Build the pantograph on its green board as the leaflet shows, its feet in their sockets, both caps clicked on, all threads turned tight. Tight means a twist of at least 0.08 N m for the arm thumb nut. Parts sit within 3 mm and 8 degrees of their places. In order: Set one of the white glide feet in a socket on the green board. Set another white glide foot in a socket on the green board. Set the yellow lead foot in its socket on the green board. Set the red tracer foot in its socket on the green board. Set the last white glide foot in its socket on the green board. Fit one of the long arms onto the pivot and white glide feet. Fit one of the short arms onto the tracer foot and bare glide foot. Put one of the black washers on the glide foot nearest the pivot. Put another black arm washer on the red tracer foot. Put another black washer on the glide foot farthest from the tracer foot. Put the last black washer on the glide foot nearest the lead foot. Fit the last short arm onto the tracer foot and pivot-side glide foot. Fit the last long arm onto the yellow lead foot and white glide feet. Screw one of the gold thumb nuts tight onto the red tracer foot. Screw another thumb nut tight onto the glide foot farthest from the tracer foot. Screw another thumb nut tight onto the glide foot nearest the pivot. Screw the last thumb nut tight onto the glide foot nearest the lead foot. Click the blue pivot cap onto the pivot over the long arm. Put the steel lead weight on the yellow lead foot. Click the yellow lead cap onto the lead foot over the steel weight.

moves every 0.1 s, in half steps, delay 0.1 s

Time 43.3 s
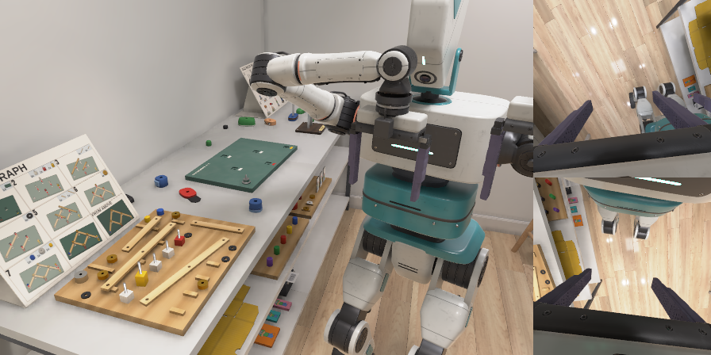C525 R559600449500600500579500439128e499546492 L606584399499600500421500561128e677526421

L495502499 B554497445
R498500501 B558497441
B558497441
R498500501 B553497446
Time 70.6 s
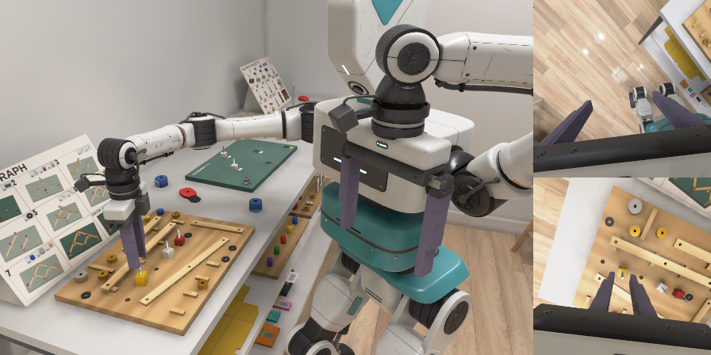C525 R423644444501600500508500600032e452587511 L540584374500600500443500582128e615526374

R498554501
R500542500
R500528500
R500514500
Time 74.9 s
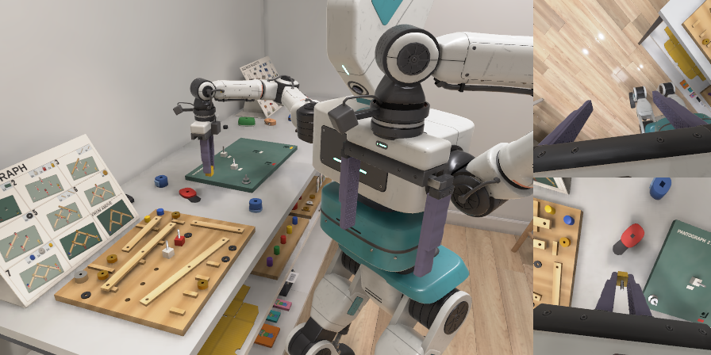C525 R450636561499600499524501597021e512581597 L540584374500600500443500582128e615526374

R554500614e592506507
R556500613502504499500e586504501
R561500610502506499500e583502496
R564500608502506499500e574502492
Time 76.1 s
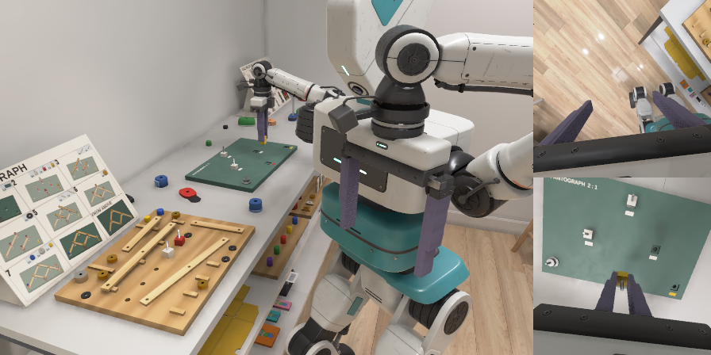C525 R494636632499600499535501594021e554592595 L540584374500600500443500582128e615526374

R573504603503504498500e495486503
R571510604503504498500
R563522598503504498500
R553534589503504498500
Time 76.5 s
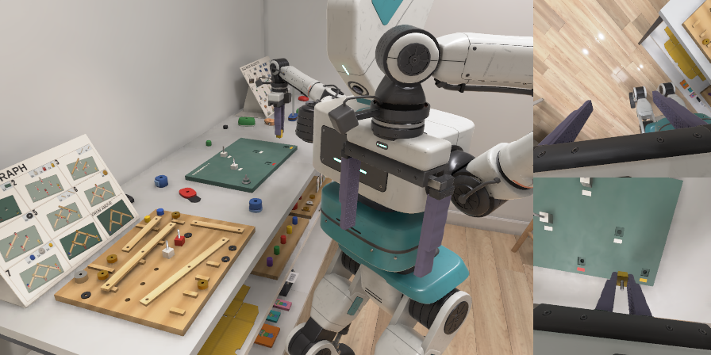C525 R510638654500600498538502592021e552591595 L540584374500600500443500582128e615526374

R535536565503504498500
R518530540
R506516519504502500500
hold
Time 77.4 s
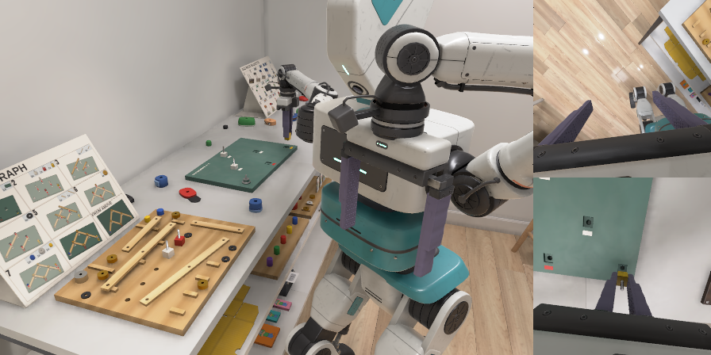C525 R517646667500600500541500591021e545588597 L540584374500600500443500582128e615526374

R490520503
R491524505
R495524503
R497526502
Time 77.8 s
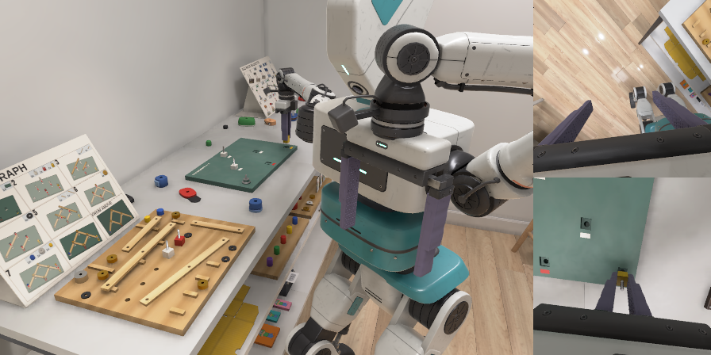C525 R515650667500600500541500591021e543590598 L540584374500600500443500582128e615526374

R498526501
R500524500
R500520500
R500512500
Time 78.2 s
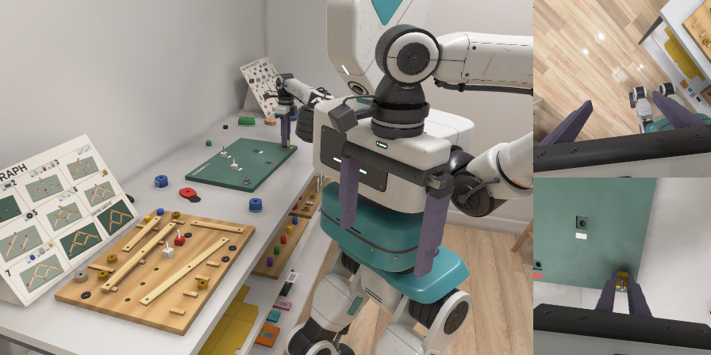C525 R515655667500600500541500591021e542593597 L540584374500600500443500582128e615526374

hold
hold
R500502500500500500511
hold
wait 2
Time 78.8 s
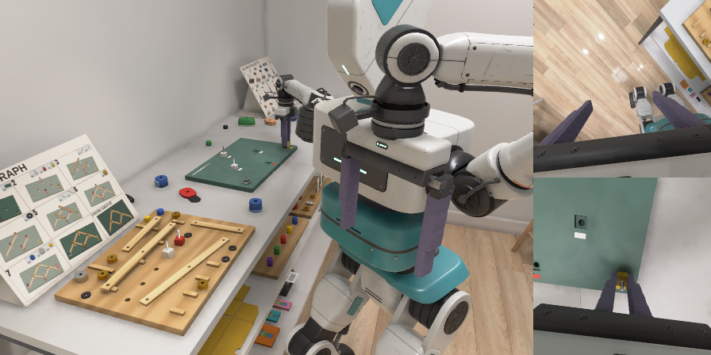C525 R515656667500600500541500591021e542593597 L540584374500600500443500582128e615526374

hold
hold
R500486500
R500460500
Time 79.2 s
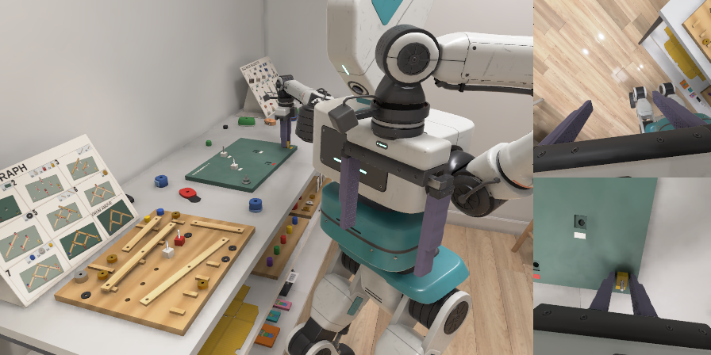C525 R515656667500600500541500591032e542593597 L540584374500600500443500582128e615526374

R500438500
R499424498e493468504
R485430478498498501500e509478499
R465450446500496500500
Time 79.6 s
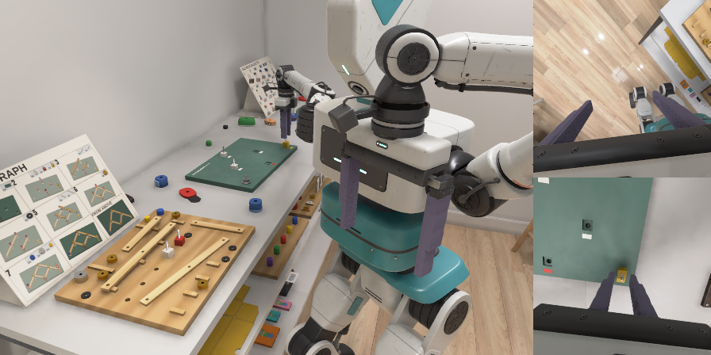C525 R515644667500600500541500591032e542587598 L540584374500600500443500582128e615526374

R451470422
R438486404498496501500
R429496396497496499500
R427502392497496499500e518504495
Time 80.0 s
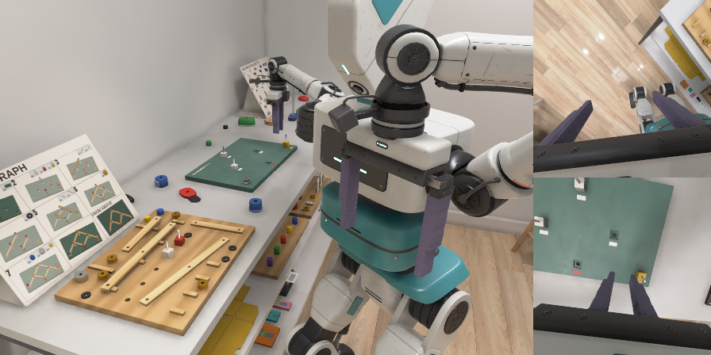C525 R505636652500600501538499592032e551589596 L540584374500600500443500582128e615526374

R428502389497496502500e512486498
R428500387497496502500e504478500
R428502387496496500500e489476504
R430504386496496500500
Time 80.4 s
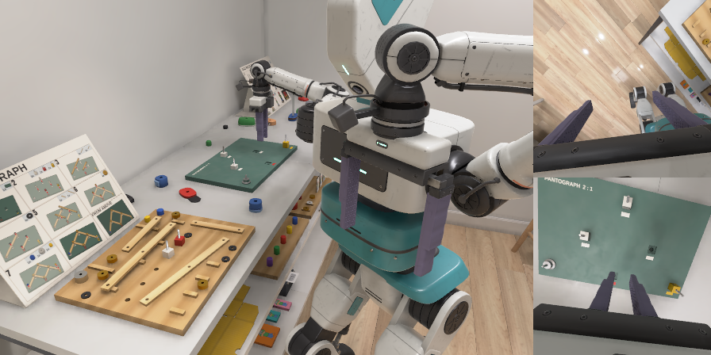C525 R489636628500600501535499594032e554588595 L540584374500600500443500582128e615526374

R433502386498496501500
R436500384498496501500e464478509 Le500502500
R437500382497496502500e455472510
R443502380497496502500e443484509
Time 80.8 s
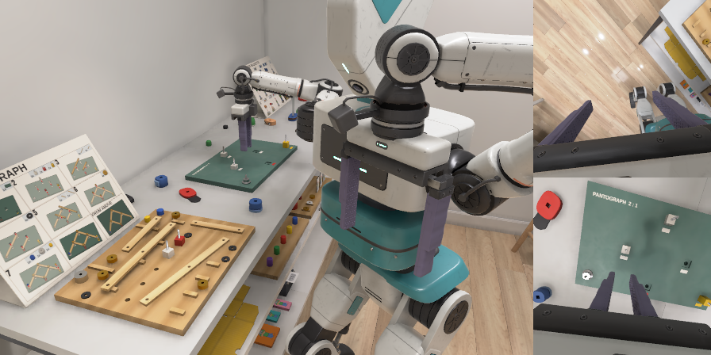C525 R475636604501600501532499595032e548584597 L540584374500600500443500582128e615526374

R445502379498496501500e434496510
R448500377498496501500e422500508
R452500375497496499500e415502505
R455500376497496499500
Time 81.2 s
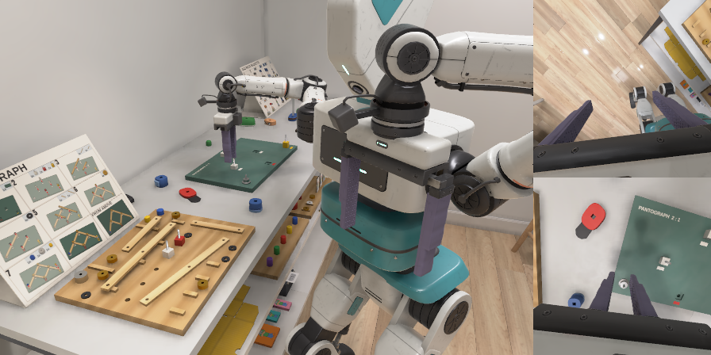C525 R463636577500600501529499596032e533581599 L540584374500600500443500582128e615526374

R457502377498494501500
R462500377
R465500375498496501500
R467500374498496501500
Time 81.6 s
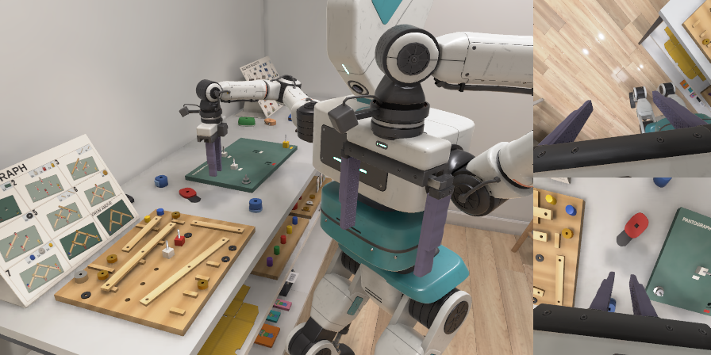C525 R454636550500600501526499597032e511580597 L540584374500600500443500582128e615526374

R470500374498496501500
R470500374497496499500
R467502374497496499500
R468504375498496501500
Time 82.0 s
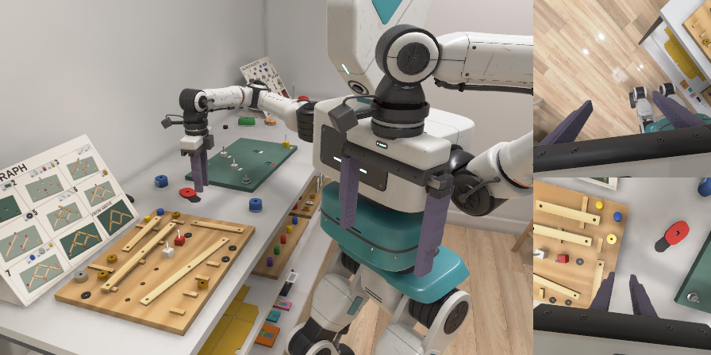C525 R447636522500600500523500597032e485582585 L540584374500600500443500582128e615526374

R469508377499496503500e410510407
R468520384498496501500e426506407
R470530400498496501500e444506419
R476534431498496501500e466512441
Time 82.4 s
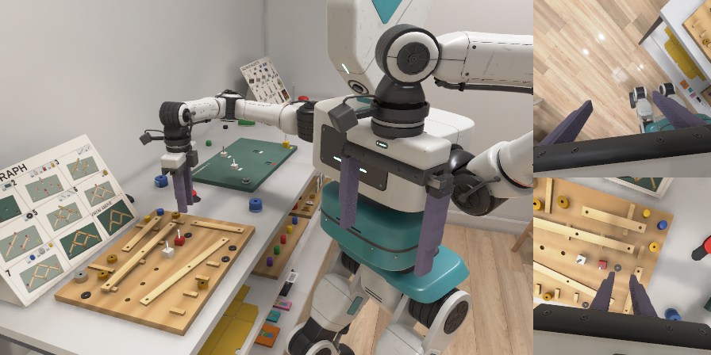C525 R440639496501600501520499598032e465585564 L540584374500600500443500582128e615526374

R485528462e484512468
R494516485e496502493
Re500498500
hold
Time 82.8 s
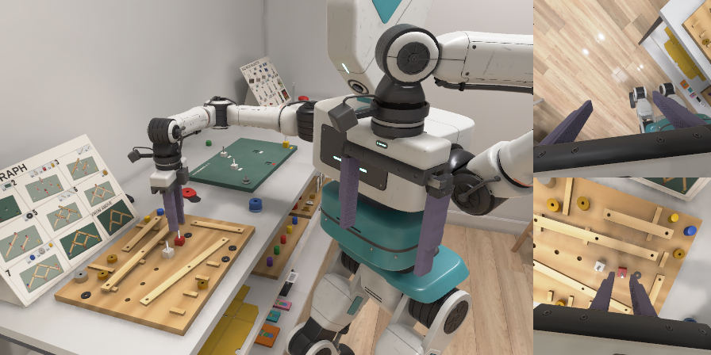C525 R436645485501600500519500598032e460587555 L540584374500600500443500582128e615526374

hold
hold
R500518500
R502536499
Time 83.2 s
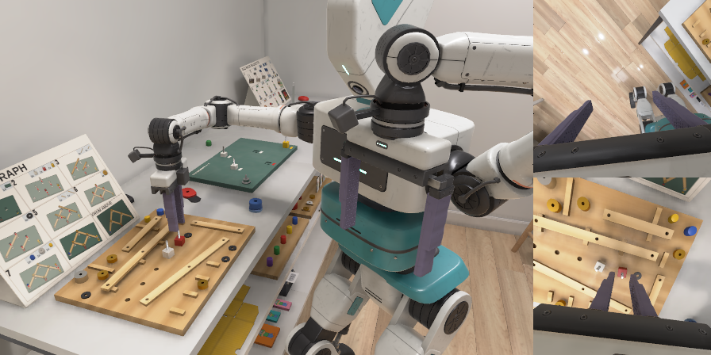C525 R436644485500600500519500598032e460587556 L540584374500600500443500582128e615526374

R501546502500502500500
R501544502
R500534500
R500522500
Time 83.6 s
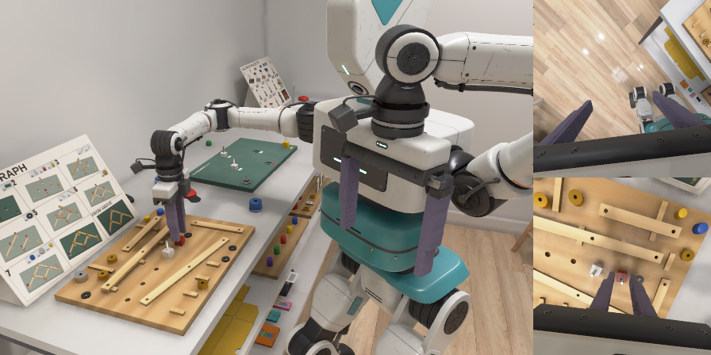C525 R437653485501600500520500598032e460590556 L540584374500600500443500582128e615526374

R500510500
R500504500
hold
R500500500500500500468
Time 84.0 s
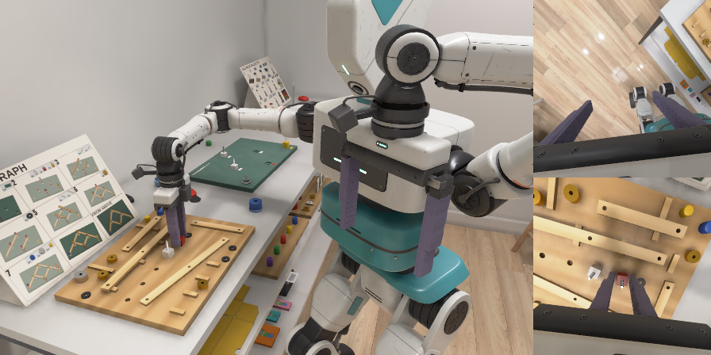C525 R437656485500600500519500598032e461591557 L540584374500600500443500582128e615526374

hold
hold
hold
hold
hold
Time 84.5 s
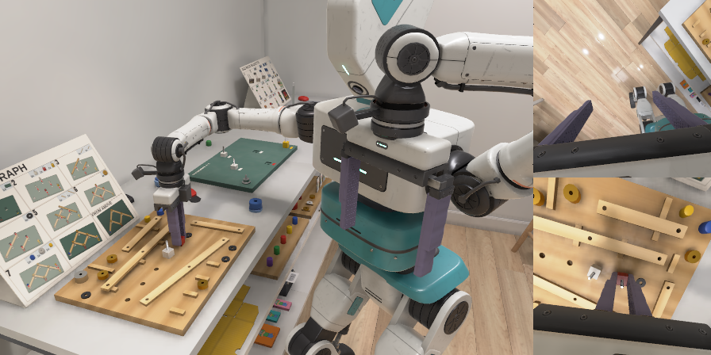C525 R437656485500600500519500598021e461591557 L540584374500600500443500582128e615526374

R500498500
R500484500
R500468500
R500448500
R500434500
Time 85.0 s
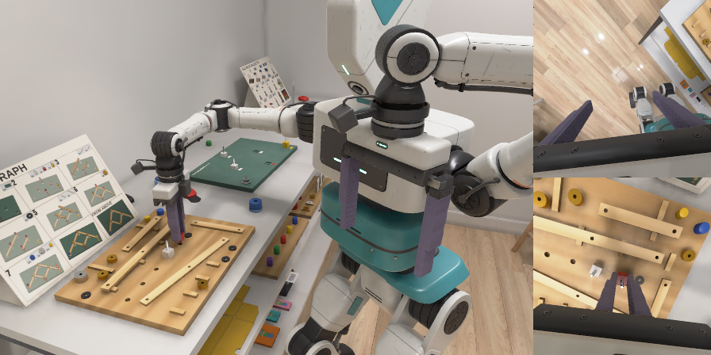C525 R437652485500600500520500598021e461590557 L540584374500600500443500582128e615526374

R502442499
R500462500
R500482500
R500494500
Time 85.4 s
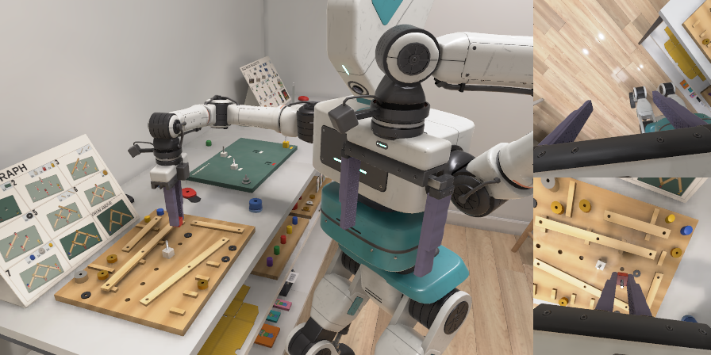C525 R437641485500600500520500598021e460587556 L540584374500600500443500582128e615526374

hold
hold
R500492500
R500482500
R500480500
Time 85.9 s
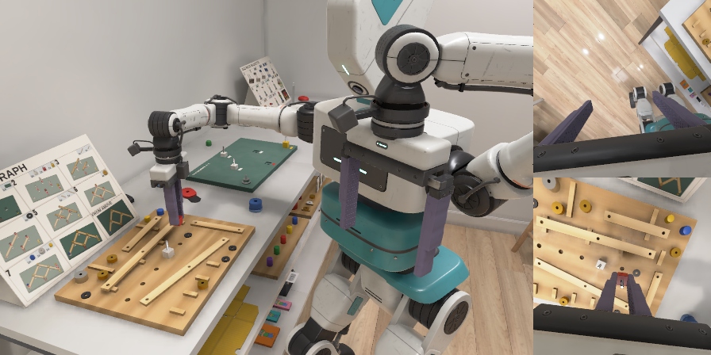C525 R437640485500600500519500598021e460586556 L540584374500600500443500582128e615526374

R499484498
hold
R500498500
hold
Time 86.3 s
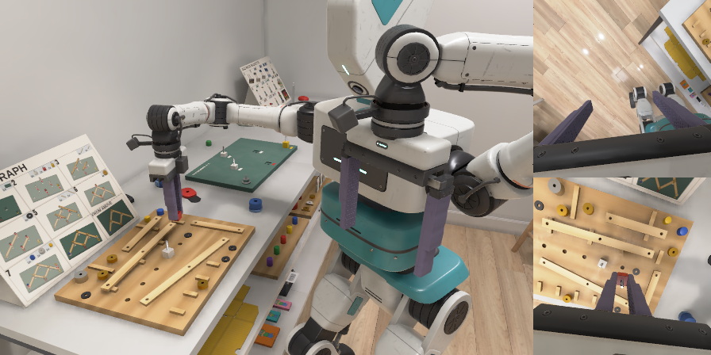C525 R437636485500600500520500598021e460585555 L540584374500600500443500582128e615526374

hold
B495500500
B483500501
B468500502
B456500503
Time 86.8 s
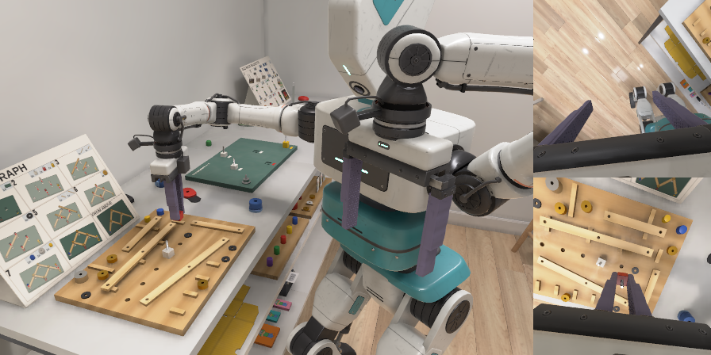C525 R439637486501600500519500598021e462585556 L542585375500600500443500582128e617526375

B449500504
B451500504
B460500503
B474500501
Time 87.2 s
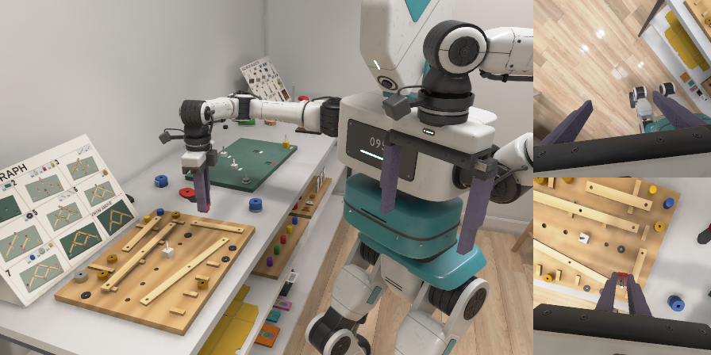C525 R456636497500600500518500598021e478585567 L561584387500600500442500582128e635526388

B490500500
hold
hold
hold
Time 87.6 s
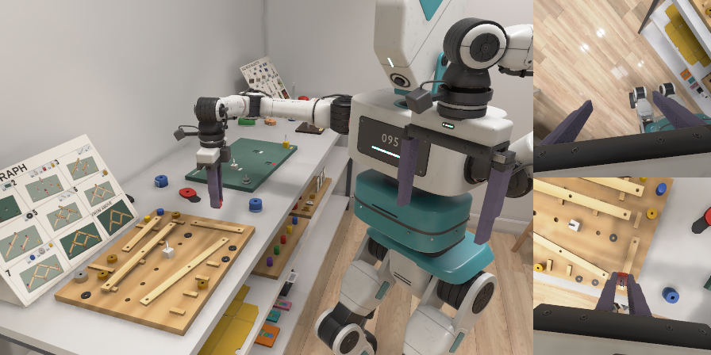C525 R461636501500600500518500598021e484585571 L567584391500600500442500582128e641526392

hold
hold
R500500504
R501500530500502500500
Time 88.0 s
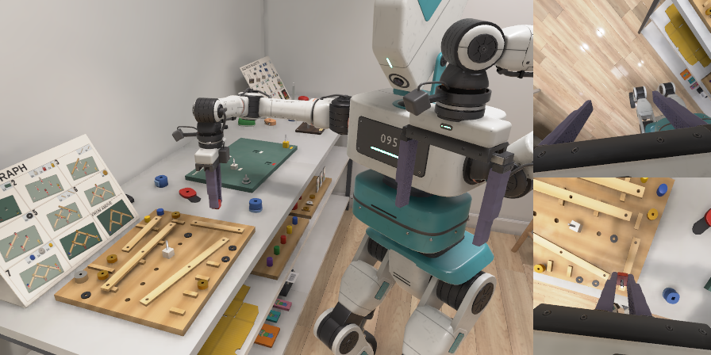C525 R461636500500600500518500598021e483585571 L566584391500600500442500582128e641526391

R502500559
R503500590500504500500
R505500613502506499500
R506500623502506499500
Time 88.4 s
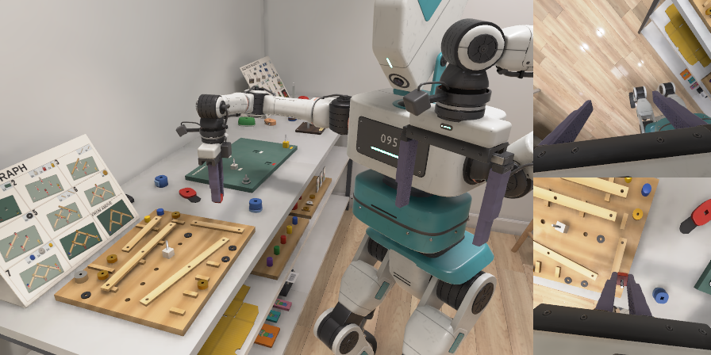C525 R462636513500600500520500598021e489585581 L566584391500600500442500582128e641526391

R509500624500504500500
R510500623500506500500
R513498624502506499500
R519500623502506499500
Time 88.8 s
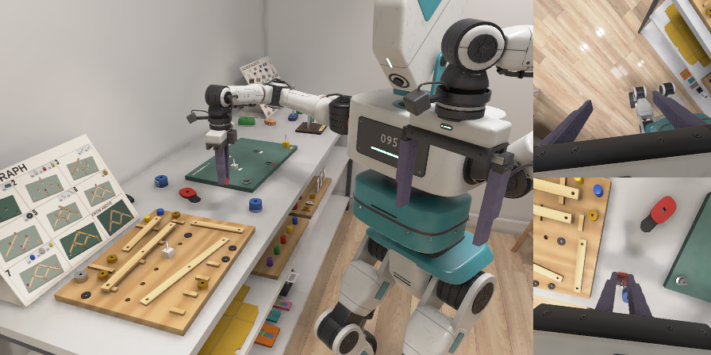C525 R463636540500600499524501597021e507583600 L566584391500600500442500582128e641526391

R526500621502506499500e596494551
R529500619502506499500e592498540
R534500619502506499500e595500533
R541500617503506501500e597496525
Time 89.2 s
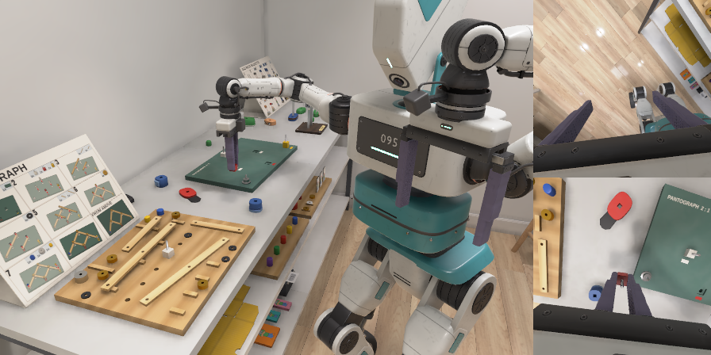C525 R469636567500600499528501596021e528581611 L566584391500600500442500582128e641526391

R548500613503508501500e599500520
R558498610502508499500e594502511
R563500607499506498500e597500504
R565506606502506499500e591502498
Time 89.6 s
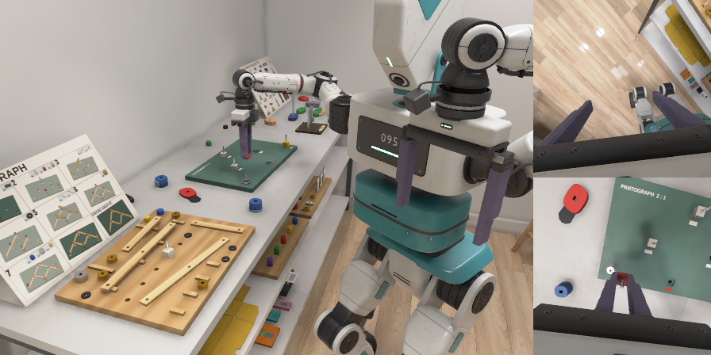C525 R479636592500600500534500594021e550581615 L566584391500600500442500582128e641526391

R563512602502506499500e575506494
R555530595502506499500e562506492
R547542586502506499500e551510492
R530540561502506499500e532514496
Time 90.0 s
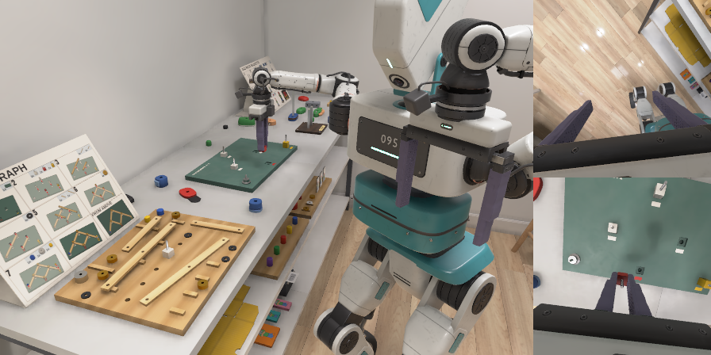C525 R493640614500600500538500593021e567583614 L566584391500600500442500582128e641526392

R515534535e515510498
R503520514
hold
hold
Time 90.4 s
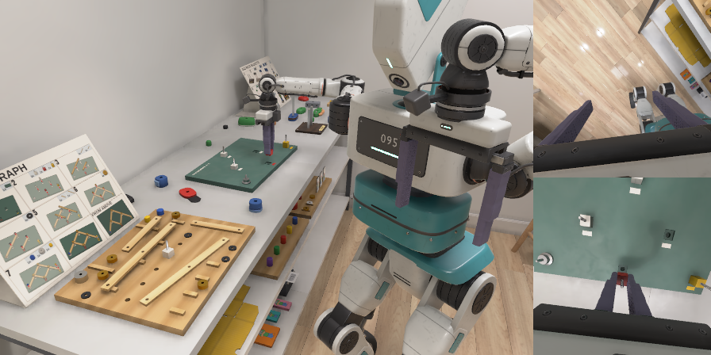C525 R497647623501600500540500592021e571585613 L566584391500600500442500582128e641526391

hold
R500500500
R500502500
R498510501
R495518503
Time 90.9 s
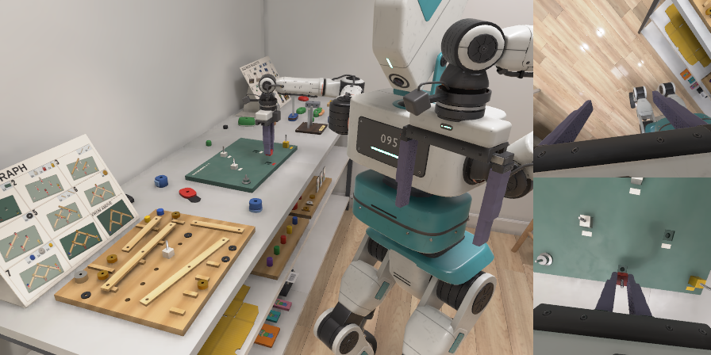C525 R497647623500600500540499592021e571585613 L566584391500600500442500582128e641526392

R495524503
R495524503
R498526501
R500526500
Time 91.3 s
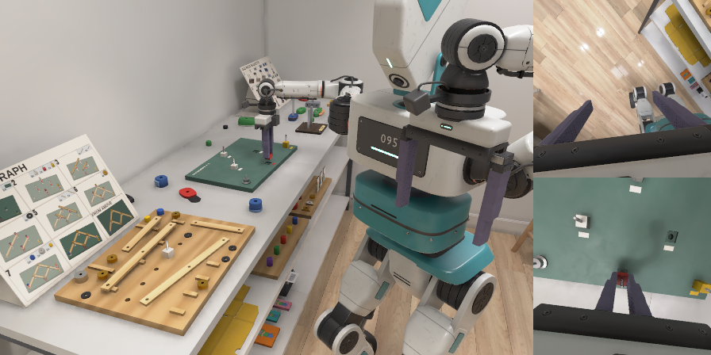C525 R496652624501600500540500592021e570586614 L566584391500600500442500582128e641526392

R500524500
R500520500e502516499
R500512500e502514499
Re500500500
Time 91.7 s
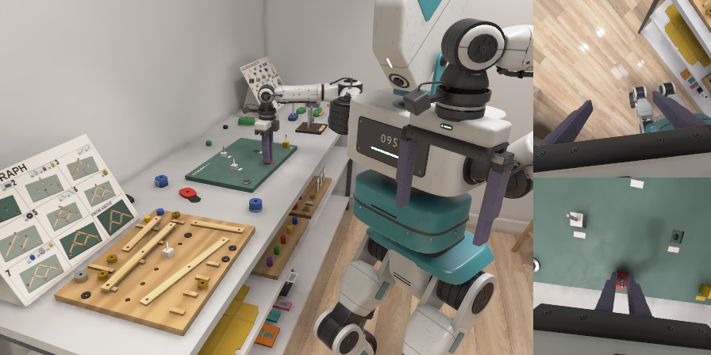C525 R496657624500600500540500592021e570588614 L566584391500600500442500582128e641526392

R500502500
hold
R500502500500500500511
hold
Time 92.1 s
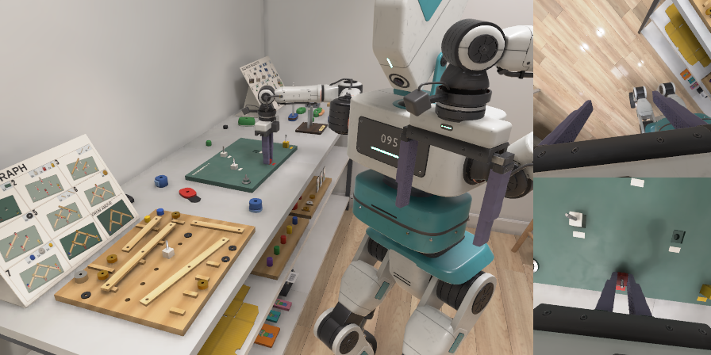C525 R496658624500600500540500592021e570588614 L566584391500600500442500582128e641526391

hold
hold
R500496500
R500474500
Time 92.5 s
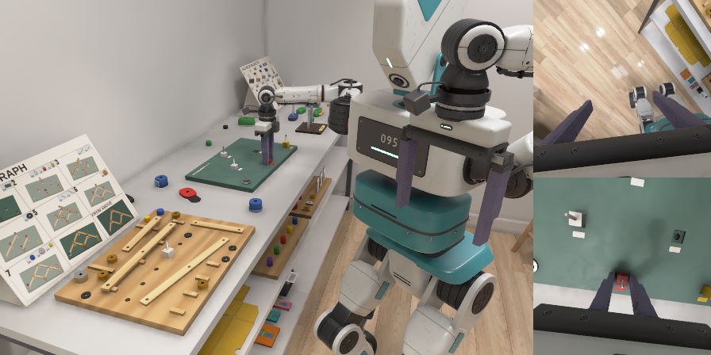C525 R496658624500600500540500592032e571588614 L566584391500600500442500582128e641526392

R500450500
R498428497e497482502
R495420487e492482502 Le500500500
R479430452500502500500
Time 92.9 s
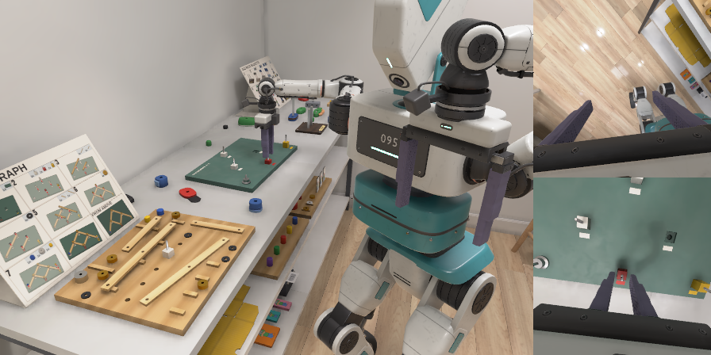C525 R496648624500600500540500592032e571585614 L566584391500600500442500582128e641526392

R464450417
R457474396
R453492386497502499500e439496507
R451500385e427504505
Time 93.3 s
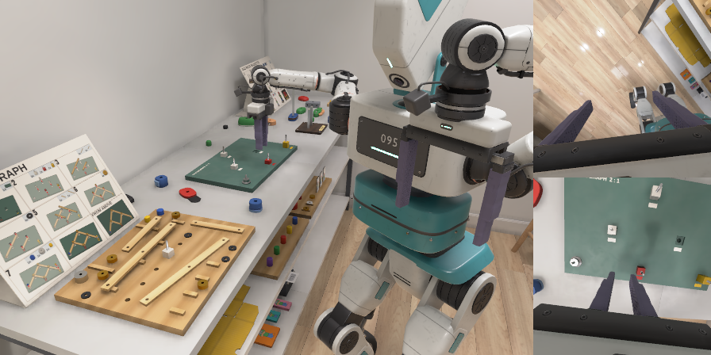C525 R490636608500600501541499591032e563581615 L566584391500600500442500582128e641526392

R451500385e418502501
R452500384500502500500e410502496
R452500384
R451500385498502501500
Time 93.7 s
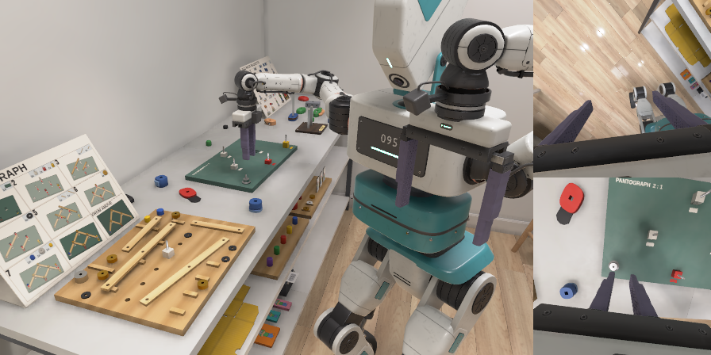C525 R479636583500600501542499591032e545581615 L566584391500600500442500582128e641526392

R452500384498502501500
R452500384
R451500385498502501500
R451502385
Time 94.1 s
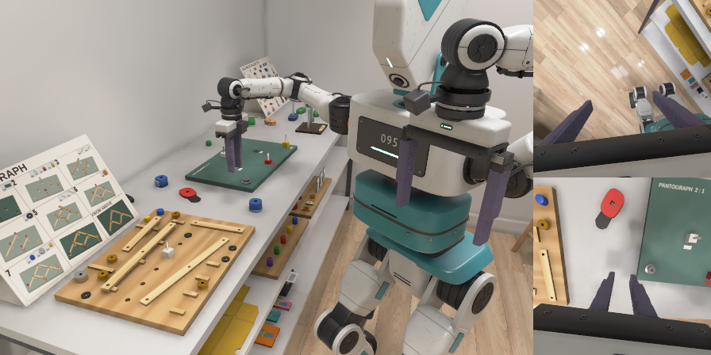C525 R468636557500600501543499590032e521581608 L566584391500600500442500582128e641526392

R451500385498502501500
R452500384
R452500384e413512412
R452500384498502501500e423506406
